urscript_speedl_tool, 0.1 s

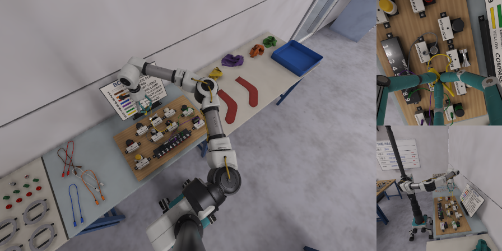R -270 797 525, 1 100 3, 14 -3 99, 7, tips 0 -12 198, 8 4 198, -8 4 198. Base. Camera 1104, 0 89 46, 100 0 0

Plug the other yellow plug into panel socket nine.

speedl(in_tool([0.000, 0.000, 0.000, 0.00, 0.00, 0.00]), a=5)
rq_move(255)
set_thumb([0.000, 0.000, 0.000])
set_index([0.000, 0.000, 0.000])
set_middle([0.000, 0.000, 0.000])
set_base([-0.131, 0.152, -0.50])
